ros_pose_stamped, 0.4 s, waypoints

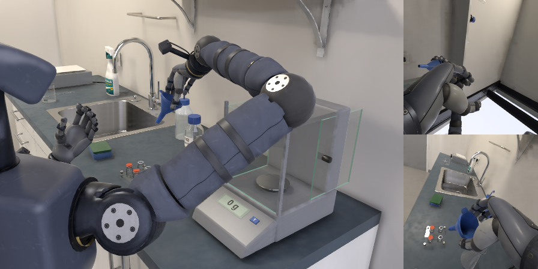R 543 -184 279, 9 35 -93, 91 36 22, 62, tips 15 10 124, 21 87 125, 4 87 125, -12 82 122, -28 83 109. L 385 36 267, -43 -37 82, -89 34 -31, 44, tips 15 -17 124, 21 -76 125, 4 -76 125, -13 -77 121, -28 -78 110. Camera -433 -419 563, 92 14 -36, 16 -99 2
right_pose: {position: {x: 0.5430, y: -0.1841, z: 0.2787}, orientation: {x: -0.539, y: -0.821, z: -0.176, w: 0.060}}
right_gripper: {position: 0.0622}
right_thumb: {thumb_x: 0.0154, thumb_y: 0.0097, thumb_z: 0.1243}
right_index: {index_x: 0.0209, index_y: 0.0866, index_z: 0.1255}
right_middle: {middle_x: 0.0036, middle_y: 0.0871, middle_z: 0.1255}
right_ring: {ring_x: -0.0123, ring_y: 0.0816, ring_z: 0.1217}
right_little: {little_x: -0.0278, little_y: 0.0830, little_z: 0.1092}
left_pose: {position: {x: 0.3855, y: 0.0356, z: 0.2665}, orientation: {x: 0.020, y: -0.296, z: 0.576, w: 0.762}}
left_gripper: {position: 0.0440}
left_thumb: {thumb_x: 0.0148, thumb_y: -0.0169, thumb_z: 0.1245}
left_index: {index_x: 0.0213, index_y: -0.0757, index_z: 0.1250}
left_middle: {middle_x: 0.0040, middle_y: -0.0761, middle_z: 0.1250}
left_ring: {ring_x: -0.0126, ring_y: -0.0769, ring_z: 0.1213}
left_little: {little_x: -0.0279, little_y: -0.0782, little_z: 0.1096}

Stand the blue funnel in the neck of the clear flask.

right_pose: {position: {x: 0.6003, y: -0.2590, z: 0.2518}, orientation: {x: -0.488, y: -0.870, z: 0.029, w: -0.056}}
right_gripper: {position: 0.0467}
right_thumb: {thumb_x: 0.0159, thumb_y: 0.0220, thumb_z: 0.1234}
right_index: {index_x: 0.0212, index_y: 0.0786, index_z: 0.1253}
right_middle: {middle_x: 0.0040, middle_y: 0.0824, middle_z: 0.1244}
right_ring: {ring_x: -0.0124, ring_y: 0.0814, ring_z: 0.1216}
right_little: {little_x: -0.0278, little_y: 0.0836, little_z: 0.1092}
left_pose: {position: {x: 0.3857, y: 0.0349, z: 0.2665}, orientation: {x: 0.020, y: -0.296, z: 0.576, w: 0.762}}
left_gripper: {position: 0.0449}
left_thumb: {thumb_x: 0.0149, thumb_y: -0.0170, thumb_z: 0.1245}
left_middle: {middle_x: 0.0040, middle_y: -0.0760, middle_z: 0.1250}
left_ring: {ring_x: -0.0126, ring_y: -0.0767, ring_z: 0.1213}
left_little: {little_x: -0.0283, little_y: -0.0783, little_z: 0.1093}
